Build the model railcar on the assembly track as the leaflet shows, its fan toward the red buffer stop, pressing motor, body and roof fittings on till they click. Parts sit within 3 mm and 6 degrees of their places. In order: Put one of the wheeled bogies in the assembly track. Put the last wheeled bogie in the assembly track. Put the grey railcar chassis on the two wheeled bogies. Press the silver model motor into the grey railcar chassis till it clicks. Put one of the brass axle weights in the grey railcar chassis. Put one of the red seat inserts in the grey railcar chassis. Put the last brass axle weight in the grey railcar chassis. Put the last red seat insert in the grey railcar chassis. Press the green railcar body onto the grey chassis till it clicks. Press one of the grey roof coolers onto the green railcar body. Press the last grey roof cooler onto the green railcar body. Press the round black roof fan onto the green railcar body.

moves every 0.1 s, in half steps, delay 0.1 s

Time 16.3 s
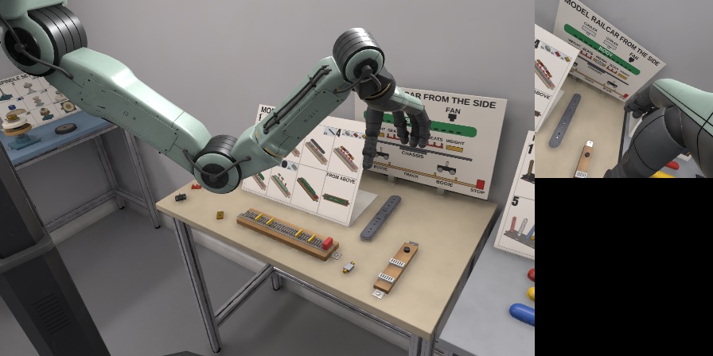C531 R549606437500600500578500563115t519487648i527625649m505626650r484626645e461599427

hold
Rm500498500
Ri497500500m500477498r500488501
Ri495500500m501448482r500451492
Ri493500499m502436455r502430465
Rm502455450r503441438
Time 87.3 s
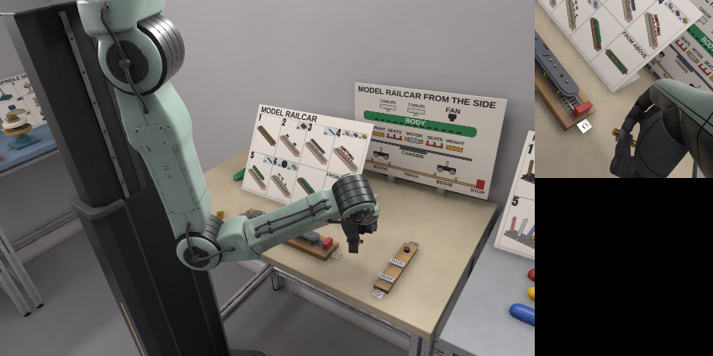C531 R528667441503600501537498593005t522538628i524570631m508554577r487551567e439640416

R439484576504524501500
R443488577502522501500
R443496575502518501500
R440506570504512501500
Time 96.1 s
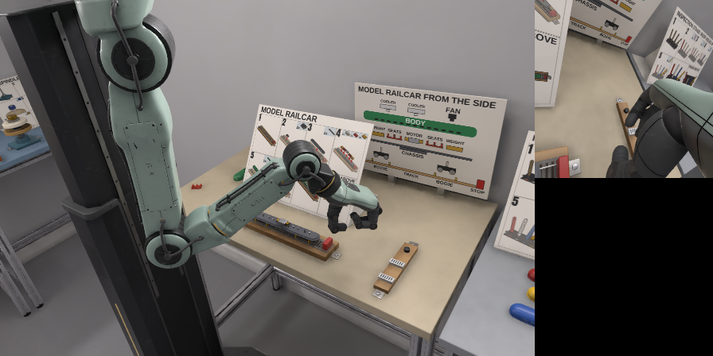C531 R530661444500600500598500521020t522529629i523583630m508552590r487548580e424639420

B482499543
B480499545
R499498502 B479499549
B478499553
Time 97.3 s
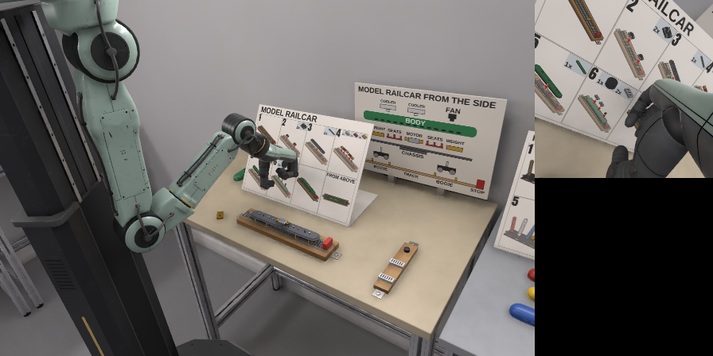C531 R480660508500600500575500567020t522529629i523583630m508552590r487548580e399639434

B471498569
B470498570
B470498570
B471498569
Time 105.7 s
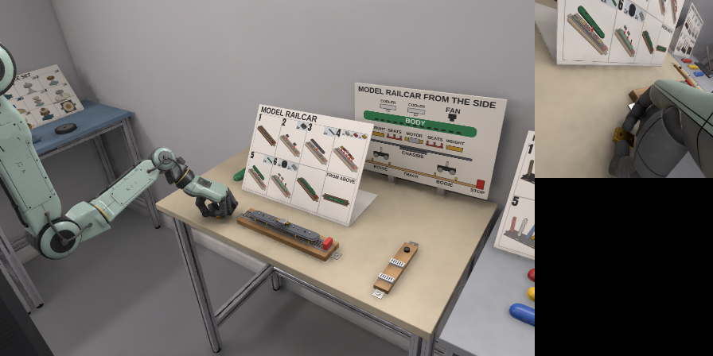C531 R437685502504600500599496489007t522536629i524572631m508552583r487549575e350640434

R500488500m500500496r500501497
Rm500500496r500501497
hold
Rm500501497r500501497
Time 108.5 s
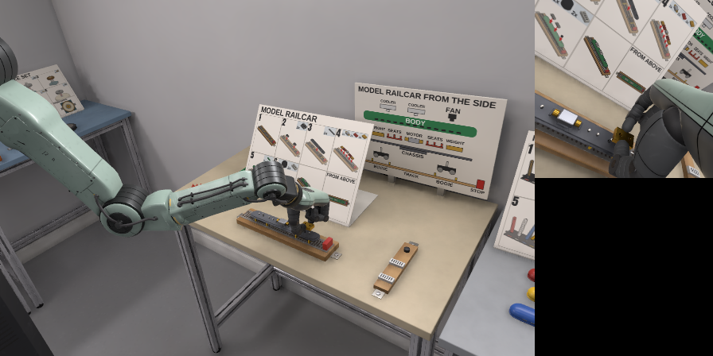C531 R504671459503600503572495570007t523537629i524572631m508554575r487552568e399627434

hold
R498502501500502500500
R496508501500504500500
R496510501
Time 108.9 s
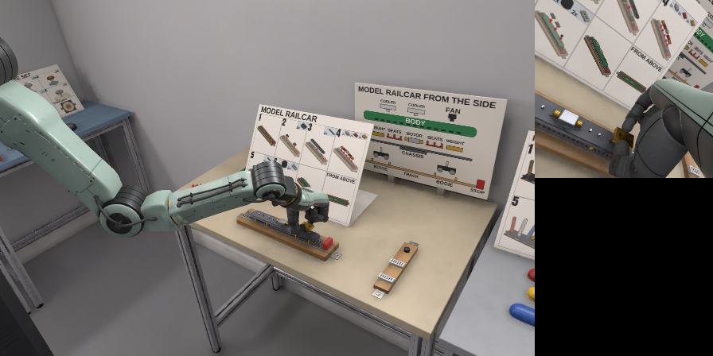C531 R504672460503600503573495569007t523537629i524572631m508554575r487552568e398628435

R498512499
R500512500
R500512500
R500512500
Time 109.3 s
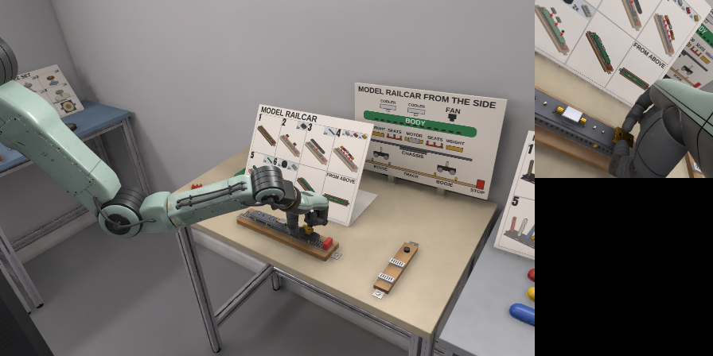C531 R504674460503600503573495568007t523537629i524572631m508554575r487552568e398628435

R498512499
hold
hold
hold
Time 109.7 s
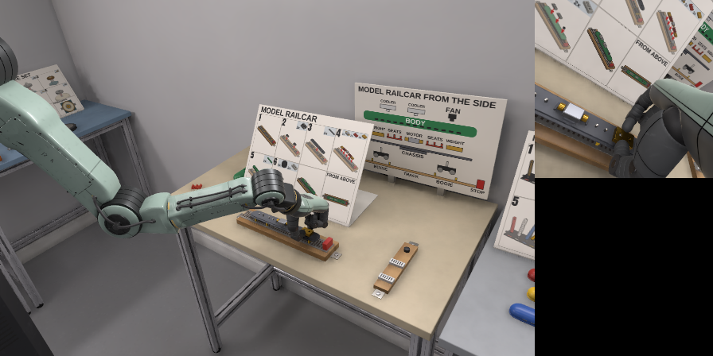C531 R504676460503600503573495568007t523537629i524572631m508554575r487552568e398628435

Rt500502499i500497498
Rt499500500i500499500
Rt500499500i500501500
Rt500499500
Rt500499500i500501500
Rt500498500i500501500
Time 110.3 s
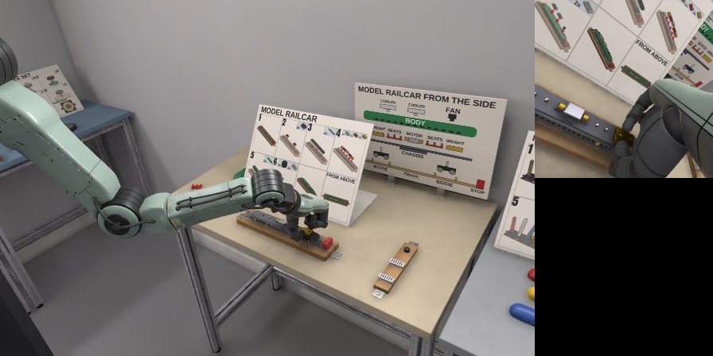C531 R504676460503600503573495568010t523535629i524574631m508554575r487552568e397628435

Rt501495501i500504500
Rt501496500
Rt500499499i499504499m500499503r500499503
R499496502t499501499i499503499m500499507r500498506
R493480509500498500500t499498500i499505500r500499506
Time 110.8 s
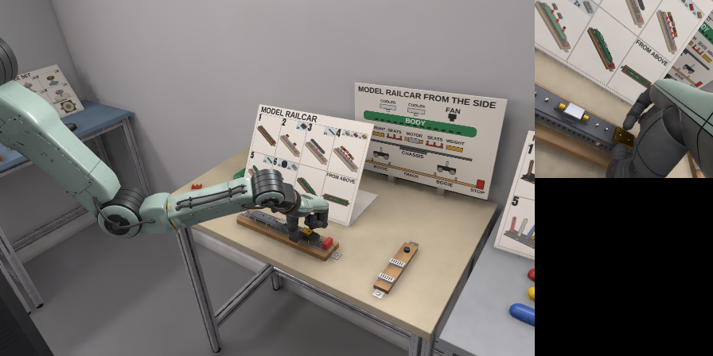C531 R504676460503600503573495568015t523531629i523578631m508553577r487551569e397628435

R480466519500496500500t499498500m500500507r500499506
R459468540500492500500i500503500m500500507r500499505
R437476561499486502500m500499506r500498505
R427484573499484502500
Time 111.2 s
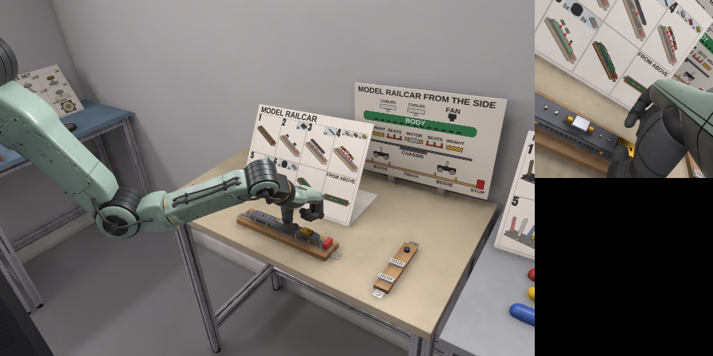C531 R497670466503600503570495572019t522530629i523583631m508553587r487550577e392631437

R427490575500482500500
R425492574500482500500m500500501
R425494574501482502500
R425496574501482502500
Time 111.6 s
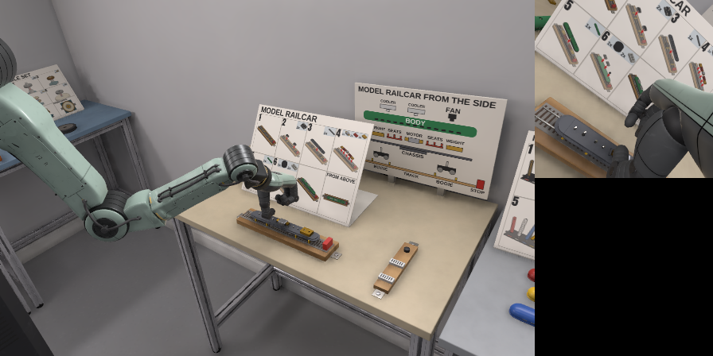C531 R480667482503600503560496580019t522530628i523583631m508552589r487548579e382635441

R425496574499482502500
R427498575499484502500
R425500574501484502500
R425502574502482501500
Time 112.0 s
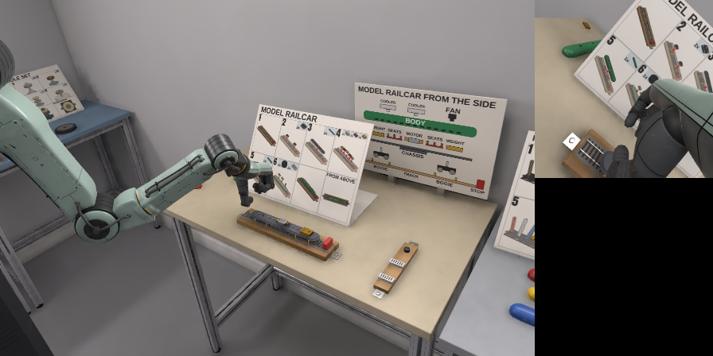C531 R464667499502600502549497587019t522530628i523583631m508552590r487548579e373637443

R425504574502482501500
R425506572501484502500
R427506573501484502500
R427508575502482501500
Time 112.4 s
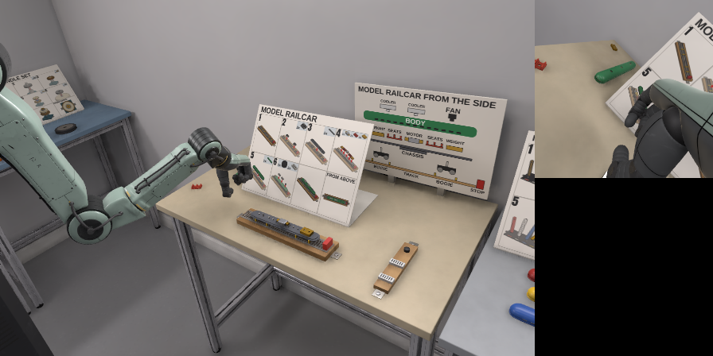C531 R447667515502600503537497593019t522530628i523583631m508552590r487548579e367638445

R425510574502482501500
R425510572501484502500
R427512573501484502500
R427514573502482501500
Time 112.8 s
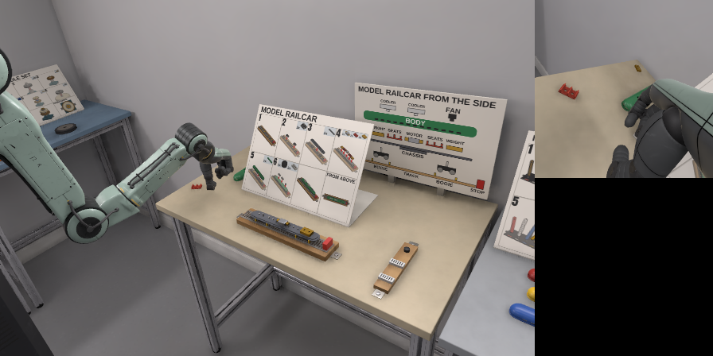C531 R430670531501600503525497597019t522530628i523583631m508552590r487548579e364638447

R428516571502484501500
R433518566502486501500
R444522557502486501500
R461522541502490501500
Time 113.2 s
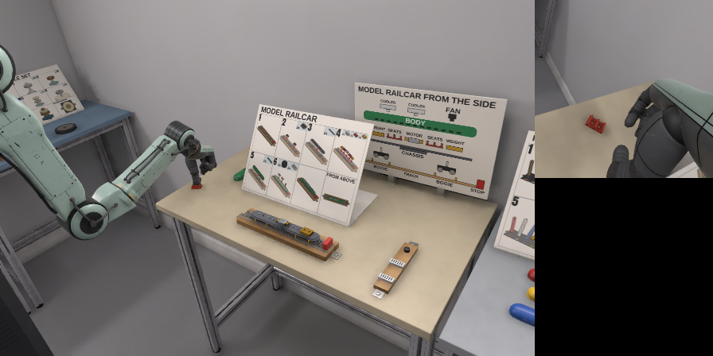C531 R415674546501600503513497599019t522530628i523583631m508552590r487548579e362638450

R476522524502494501500
R488514511
hold
hold
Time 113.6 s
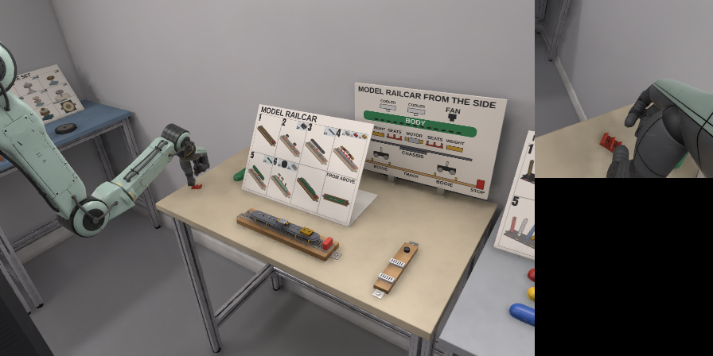C531 R410677551501600503509497600019t522530628i523583631m508552590r487548579e362638451

hold
R499514502499500502500
R499528502499498502500
R499534502
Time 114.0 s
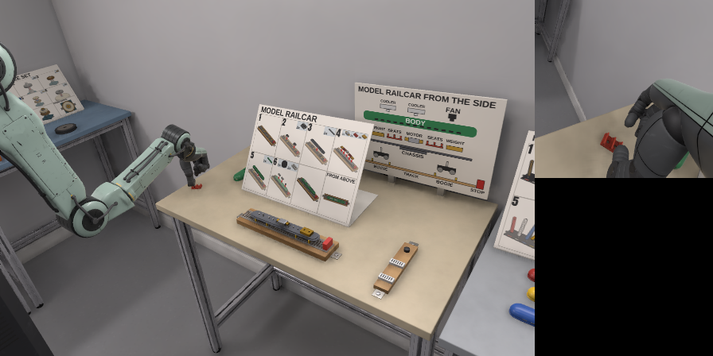C531 R410679551500600503509497600019t522530628i523583631m508552590r487548579e362638451

R500532500
R500524500
R500516500
R500508500
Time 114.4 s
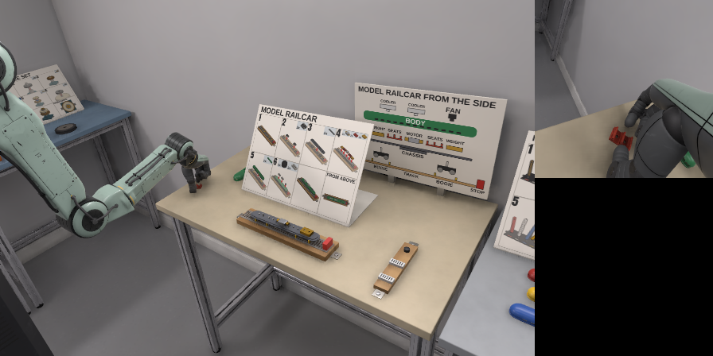C531 R410686551500600503508497600019t522530628i523583631m508552590r487548579e362638450

hold
hold
Rt500502500i500498500
R500500500500498500500t500505500i500495500
Ri500495500
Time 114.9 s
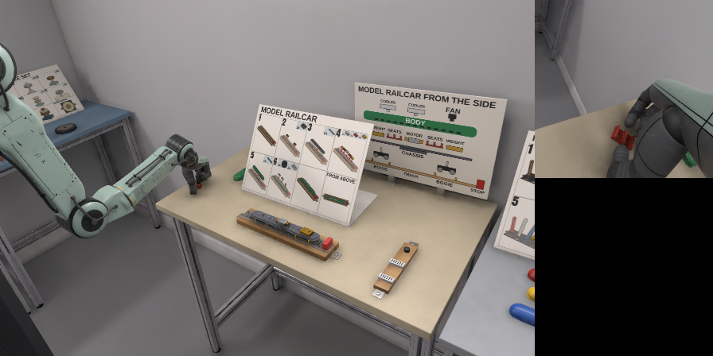C531 R410686551500600503508497600016t522532629i523581631m508552590r487548579e362638450

R500500500500500500500i500495500
Ri501495500
Rt500501500i500495500
Rt500502500i500495500
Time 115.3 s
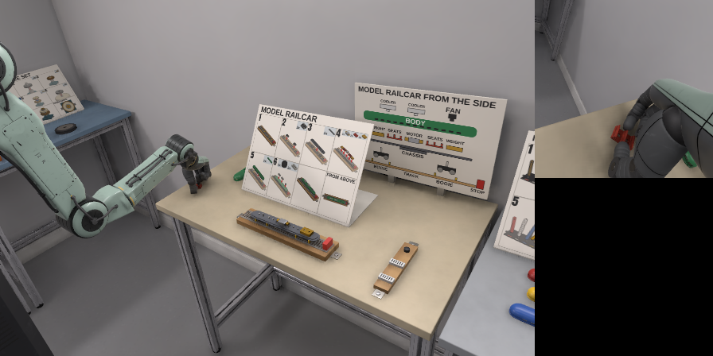C531 R410686551500600503508497600009t522535629i524574631m508552590r487548579e362638450

Rt501503500i501495500
Rt500500499i500499499
R500500500t501502498i501498498m500500498r500500498
Rt501504498i501497497m500499496r500500496
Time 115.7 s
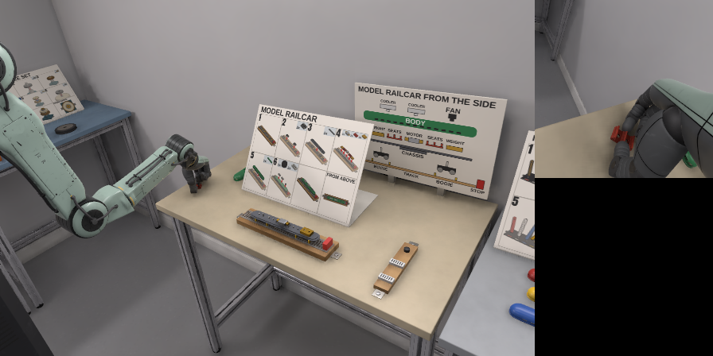C531 R410686551500600503508497600007t522536628i524573630m508552588r487548578e362638450

R500498500
R500494500t500503499i500496499m500500496r500500496
R500490500m500500496r500500497
R500486500m500500496r500500497
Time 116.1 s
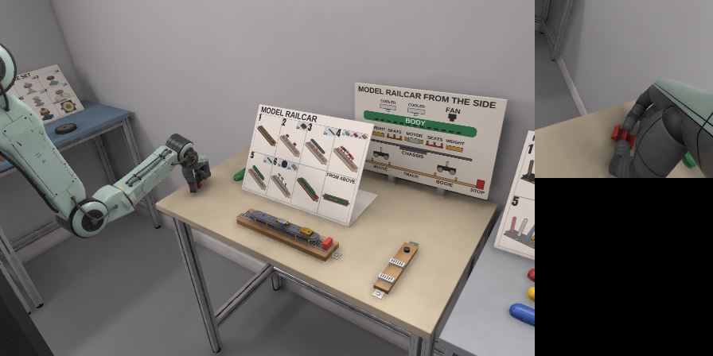C531 R410685551500600503508497600006t523537628i524573630m508552584r487548574e362638450

R500482500i501495498m500500496r500501497
R500488500
Rm500500496r500501497
hold
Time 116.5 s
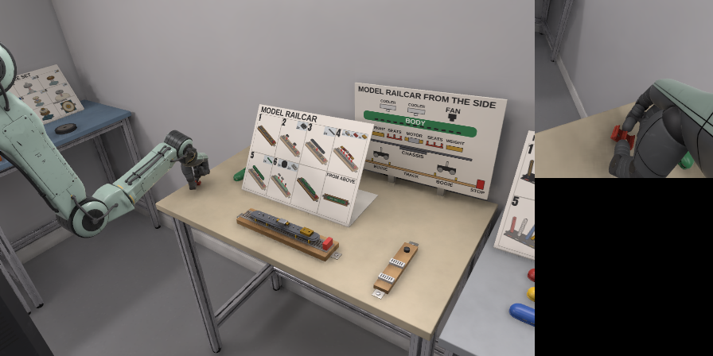C531 R410683551500600503508497600006t523537628i524572631m508552579r487550571e362638450

Rm500501497r500501497
R503498497500502500500
R515484485500504500500
R527470470500508500500m500502499r500501499
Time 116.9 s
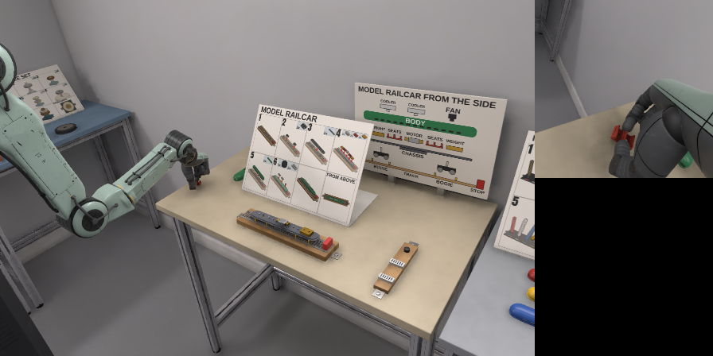C531 R411681550500600503509497600007t523537628i524572631m508553576r487551568e362638450

R547464451500512500500
R564466435500516500500
R571470427498518499500
R573474425498518499500
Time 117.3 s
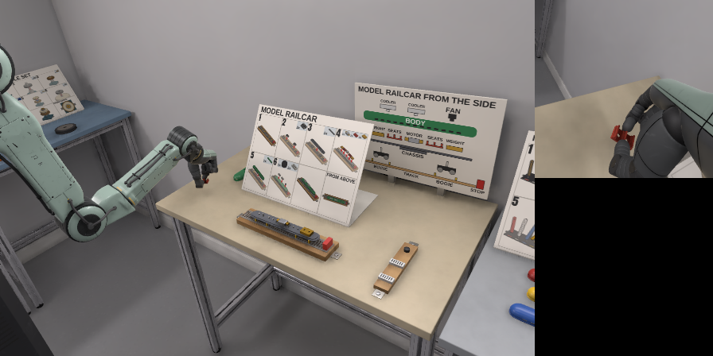C531 R424674537500600504521497598007t523537628i524572631m508554576r487551567e362638446

R573478425498520499500
R574480423498520499500
R574482421498518499500
R576486422498518499500
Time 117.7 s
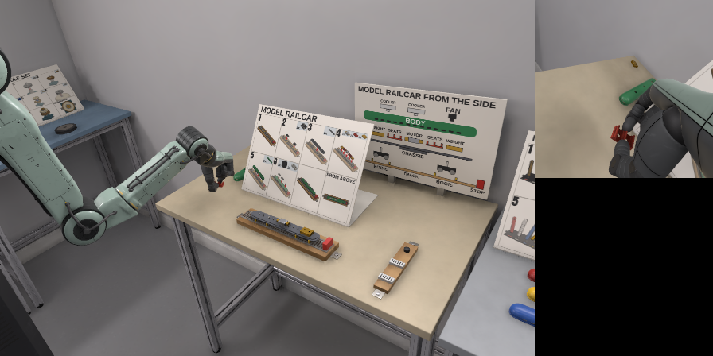C531 R440669520501600504534496594007t523537628i524572631m508554576r487551567e365638444

R576488424498520499500
R576490424498520499500
R576494422498520499500
R577498420498520499500
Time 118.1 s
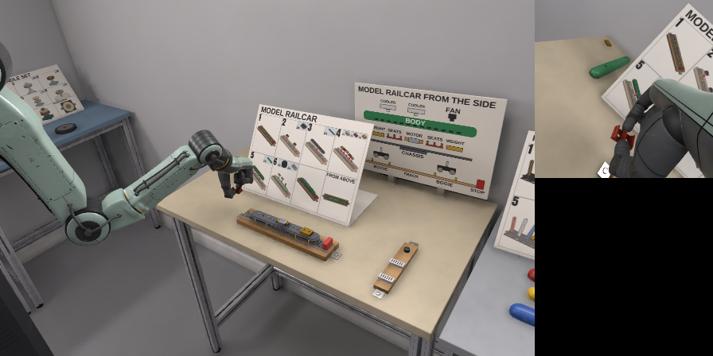C531 R457667503501600503548497588007t523537628i524572631m508554576r487551567e370637443

R576500422498520499500
R574502423498520499500
R568508430499518498500
R559516440499516498500
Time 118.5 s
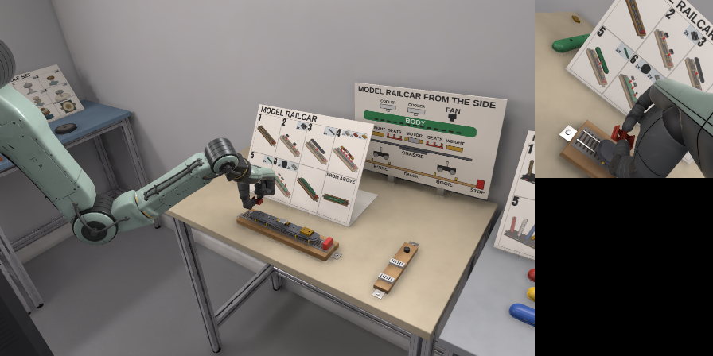C531 R473668486501600503560497580007t523537628i524572631m508554576r487551567e377636441

R541522458498512499500
R524524476498506499500
R511514491
R503504497
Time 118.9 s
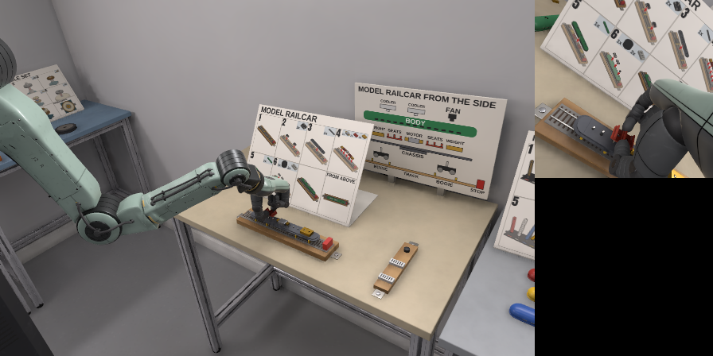C531 R479672479501600503565497576007t523537628i524572631m508554576r487551567e380635440

R500500500
hold
hold
R498504499
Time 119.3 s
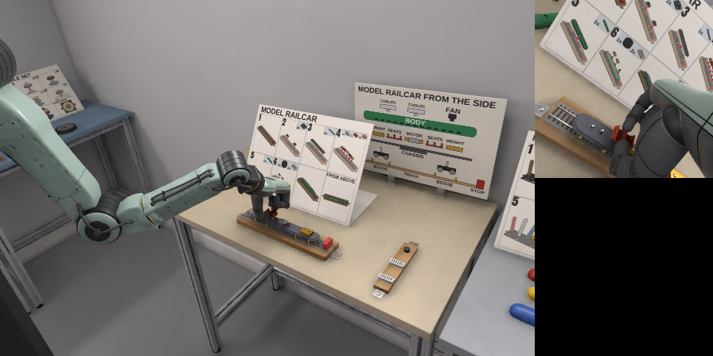C531 R480672479502600502565497576007t523537628i524572631m508554576r487551567e380635440

R499508498500502500500
R499508498
R498508499
R500510500
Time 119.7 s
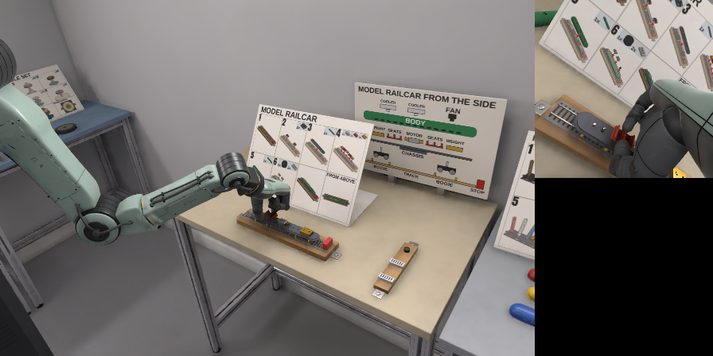C531 R479674479502600502565497576007t523537628i524572631m508554576r487551567e379635439

R500512500
R500510500
R500508500
hold
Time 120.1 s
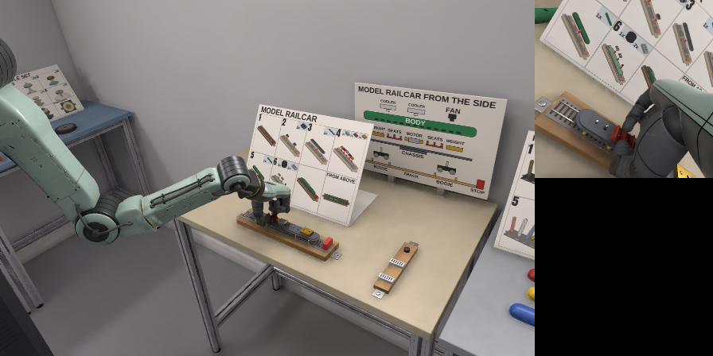C531 R479676479502600502565497576007t523537628i524572631m508554576r487551567e379635439

hold
hold
Rt499501500i500498499
R500500500500498500500t501500500i500499500
Rt500499500i500501500
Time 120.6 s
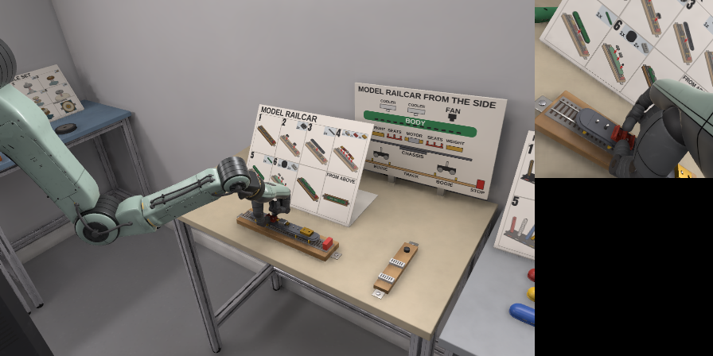C531 R479676479502600502565497576008t522537628i524573631m508554576r487551567e379635439

R500500500500500500500
R500500500500502500500t500499500i500501500
Rt500498500i500501500
Rt500495500i500504500
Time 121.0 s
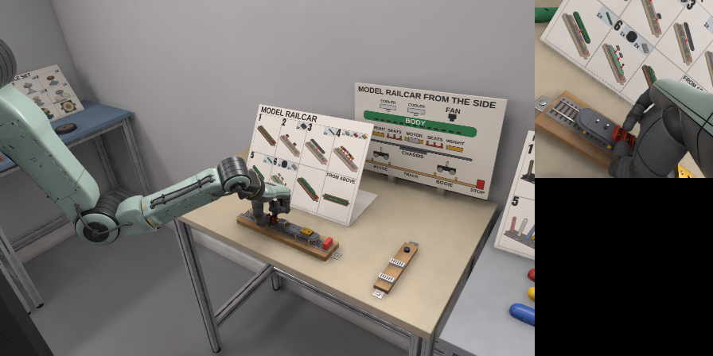C531 R479676479502600502565497576010t523535629i524574631m508554576r487551567e379635439

Ri499505500
Rt500498500i499505500m500499504r500499504
R498496501m500498508r500498506
R493478509t500499500i500504500m500498509r500499507
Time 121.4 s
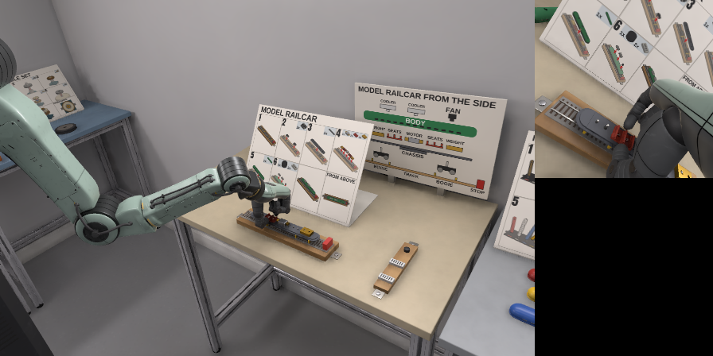C531 R479676479502600502565497576016t523531628i523579631m508554578r487551569e379636439

R488462520500504500500m500499508r500499507
R474460547498508499500m500500506r500499506
R458468573498512499500
R450474588500514500500r500499502
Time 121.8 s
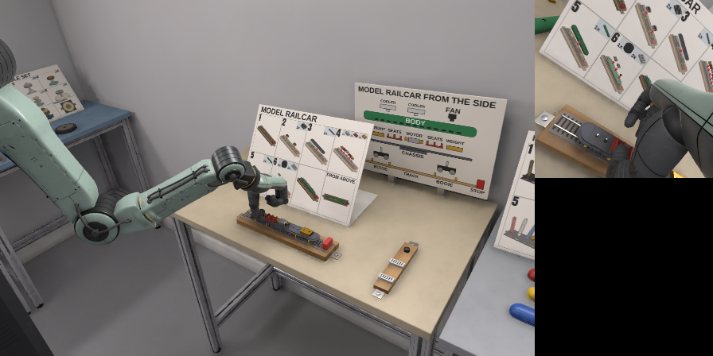C531 R474668489502600502570497572018t523530628i523583631m508552589r487549578e375636442

R447480591499516502500r500500501
R448486589499516502500r500500501
R450488590500516500500m500500501
R447490591502516501500
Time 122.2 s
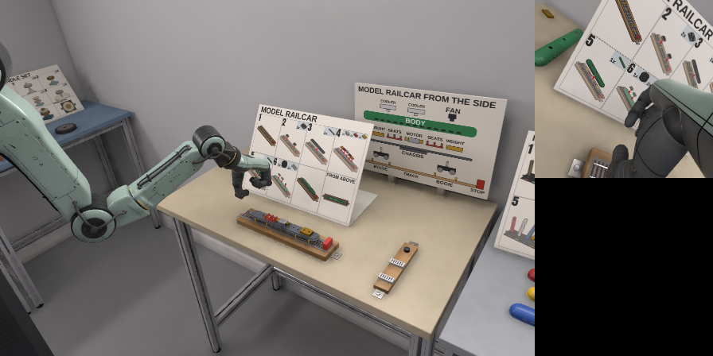C531 R463665506502600501577498564018t523530628i523583631m508552589r487548579e370637446

R447494591501516502500
R447498591499514502500
R447500591500514500500
R447504591500516500500
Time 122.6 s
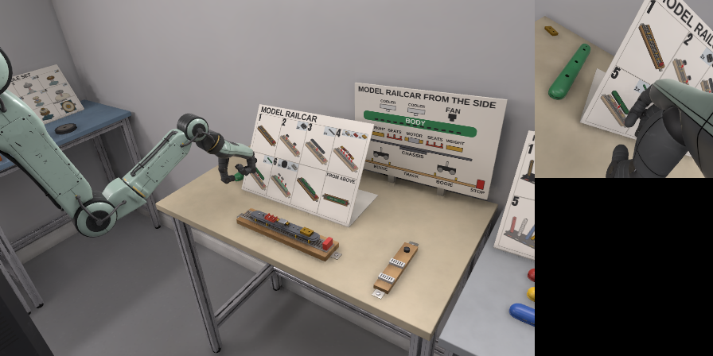C531 R452664526501600500584499554018t523530628i523583631m508552590r487548580e368636453

R447506591500516500500
R447510591501514502500
R450510590501514502500
R454512581500514500500
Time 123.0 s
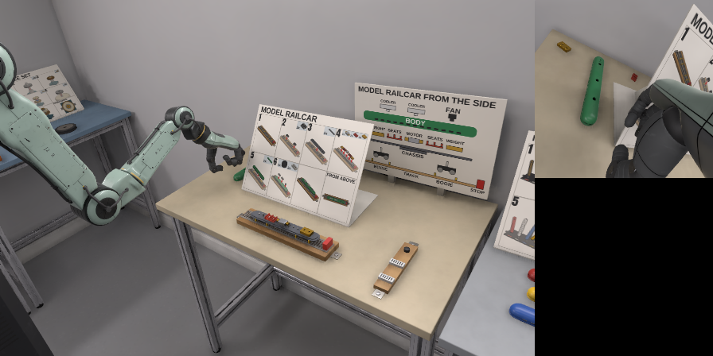C531 R440666546500600500590500543018t523530628i523583631m508552590r487548580e368634463

R459514570500512500500
R469516551501508502500
R480514534502506501500
R489508516
